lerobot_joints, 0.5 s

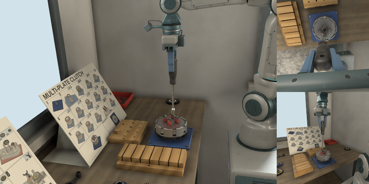R joints 38 -11 43 104 8 85 6, 387 78 1122, -1 0 -100, -4 -100 0, 31. Torso joints 412. Base. Camera 230 1056 1402, 27 -90 -35, -96 -26 -6
{"j1.pos": 37.9, "j2.pos": -11.4, "j3.pos": 43.1, "j4.pos": 103.8, "j5.pos": 7.6, "j6.pos": 85.2, "j7.pos": 6.0, "grip.pos": 29, "t1.pos": 412.5, "forward.pos": 0.0, "left.pos": 0.0, "turn_left.pos": 0.0}

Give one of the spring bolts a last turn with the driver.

{"j1.pos": 26.3, "j2.pos": -8.0, "j3.pos": 35.9, "j4.pos": 102.3, "j5.pos": 4.3, "j6.pos": 84.6, "j7.pos": -53.1, "grip.pos": 19, "t1.pos": 412.5, "forward.pos": -0.1, "left.pos": 0.0, "turn_left.pos": 0.0}
